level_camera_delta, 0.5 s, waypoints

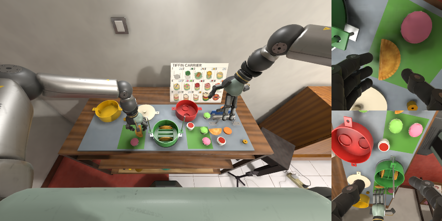R 244 418 374, -38 92 -3, 25 7 -97, 69, tips 0 -44 145, 23 102 129, 0 42 146, -23 102 129. L -175 627 350, 0 100 1, -94 0 -33, 45, tips 0 32 145, 23 -30 147, 0 -30 147, -23 -30 146. Base. Head 0 52. Camera 700, 0 79 61, 100 0 0

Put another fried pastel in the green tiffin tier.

R500500500500500500501t500500500i500500500m500500500r500499501 L500471500500500500501t500500500i500500500m500500500r500500500 B500500500 E501500
